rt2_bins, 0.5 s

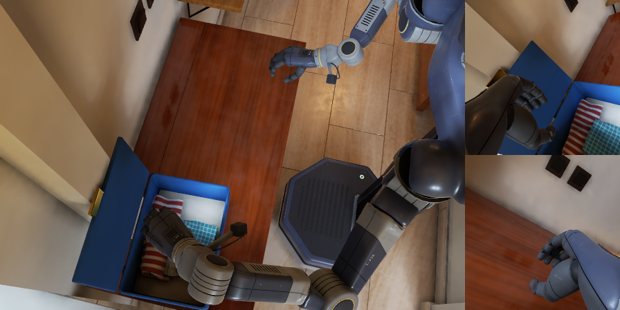R 396 -202 92, 41 15 -90, 91 -7 40, 35, tips 15 22 124, 21 71 125, 4 72 125, -13 72 122, -28 74 109. L 560 400 316, 19 -10 -98, -79 57 -21, 40, tips 15 -19 124, 21 -74 125, 4 -74 125, -12 -75 122, -28 -77 110. Base. Camera 401 558 1233, 7 -37 -93, -97 -23 2

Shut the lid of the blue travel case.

0 128 128 128 128 128 128 163 128 128 128 128 128 128 128 128 128 128 128 128 128 128 128 139 144 152 114 116 177 147 128 128 128 128 128 128 128 128 128 128 128 128 128 128 128 128 128 128
